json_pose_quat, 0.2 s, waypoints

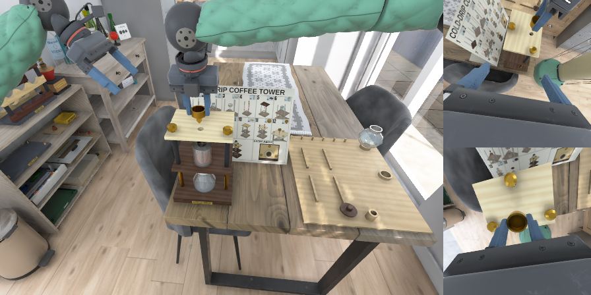R 658 9 335, 17 -3 -98, -17 -98 0, 39. L 735 203 396, -11 -64 -76, -99 17 0, 110. Base. Camera 149 -4 647, 75 -7 -66, -9 -100 0
{"right": {"position": [0.658, 0.009, 0.335], "rotation": [0.010, 0.992, -0.087, 0.086], "gripper": 0.039}, "left": {"position": [0.735, 0.203, 0.396], "rotation": [0.263, 0.605, -0.718, 0.221], "gripper": 0.110}, "base": [0.000, 0.000, 0.000]}

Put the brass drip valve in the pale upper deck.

{"right": {"position": [0.659, 0.009, 0.329], "rotation": [0.010, 0.992, -0.087, 0.087], "gripper": 0.033}, "left": {"position": [0.735, 0.202, 0.397]}}
